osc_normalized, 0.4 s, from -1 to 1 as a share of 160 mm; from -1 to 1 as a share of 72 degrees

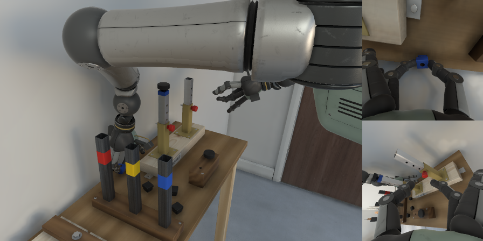R 555 -93 201, 66 65 -38, 25 -66 -71, 33, tips 0 -26 145, 23 101 130, 0 24 146, -23 102 130. L 598 287 30, 14 8 -99, -47 88 0, 20, tips 0 19 145, 23 -96 135, 0 -19 146, -23 -93 137. Base. Camera -89 600 587, 69 -56 -47, -62 -79 3

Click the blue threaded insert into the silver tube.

[0.000, 0.000, 0.000, 0.000, 0.000, 0.000, 0.48, 0.000, 0.000, 0.000, 0.000, 0.000, 0.000, 0.000, 0.000, 0.000, 0.000, 0.000, 0.000, -0.007, 0.001, 0.044, 0.000, 0.000, 0.000, 0.92, 0.000, -0.061, -0.037, 0.000, 0.025, 0.016, 0.000, 0.085, -0.063, 0.000, 0.038, 0.022, 0.000, 0.000, 0.000]
